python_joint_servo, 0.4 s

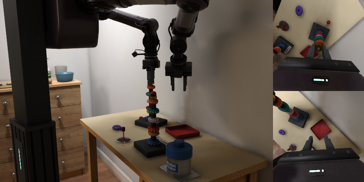R joints 82 72 -102 117 -51 -14 -86, 460 -246 993, 31 21 -93, 57 -82 0, 40. L joints 92 1 -111 71 -71 8 94, 501 -32 989, 0 0 -100, 93 38 0, 25. Torso joints 861. Base. Camera -467 -968 1214, 67 72 -20, 73 -68 -2
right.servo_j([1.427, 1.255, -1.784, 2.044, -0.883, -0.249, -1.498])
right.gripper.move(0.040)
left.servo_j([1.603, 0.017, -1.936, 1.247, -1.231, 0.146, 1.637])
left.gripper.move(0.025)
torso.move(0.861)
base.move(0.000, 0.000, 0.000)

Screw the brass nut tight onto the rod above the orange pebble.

right.servo_j([1.443, 1.254, -1.797, 2.046, -0.884, -0.245, -1.494])
left.servo_j([1.697, -0.010, -2.071, 1.295, -1.108, 0.249, 1.068])
left.gripper.move(0.000)
torso.move(0.860)
